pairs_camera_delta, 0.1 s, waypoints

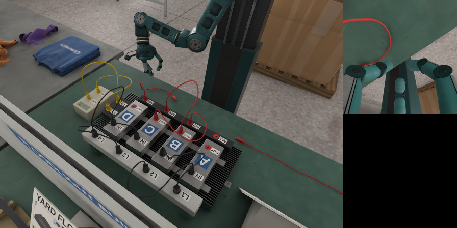R -94 -225 1095, 24 59 77, 28 -80 53, 31, tips 0 -23 153, 21 12 152, -21 12 152. Base. Camera 769, 3 -67 -74

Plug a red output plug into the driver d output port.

position x=+29 y=-9 z=-17 rotation rx=-2.8 ry=+12.4 rz=+9.9 grip=-6 thumb thumb_x=+0 thumb_y=+3 thumb_z=-1 index index_x=-3 index_y=-1 index_z=-1 middle middle_x=+2 middle_y=-1 middle_z=+0 | base forward=+0 left=+0 turn_left=+0.0
